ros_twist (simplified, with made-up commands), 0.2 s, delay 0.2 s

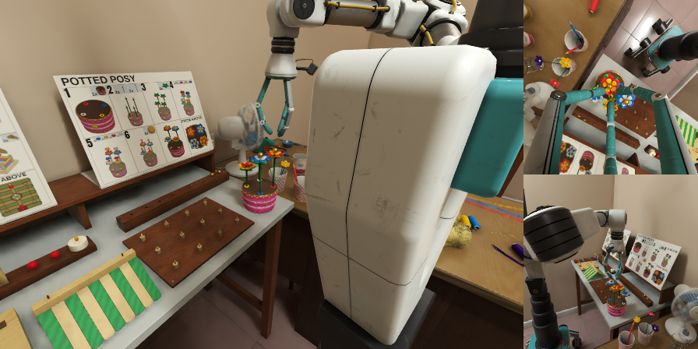R 439 -246 259, 0 0 -100, -28 96 0, 23, tips 0 -18 199, 16 9 200, -15 9 199. Base. Camera -33 245 459, 65 -61 -45, -66 -75 4

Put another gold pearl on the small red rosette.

twist: {linear: {x: 0.054, y: 0.019, z: 0.019}, angular: {x: 0.00, y: 0.01, z: 0.04}}
gripper: {position: 0.023}
thumb: {thumb_x: 0.000, thumb_y: 0.000, thumb_z: 0.000}
index: {index_x: 0.000, index_y: 0.000, index_z: 0.000}
middle: {middle_x: 0.000, middle_y: 0.000, middle_z: 0.000}
cmd_vel: {linear: {x: 0.000, y: 0.000}, angular: {z: 0.00}}
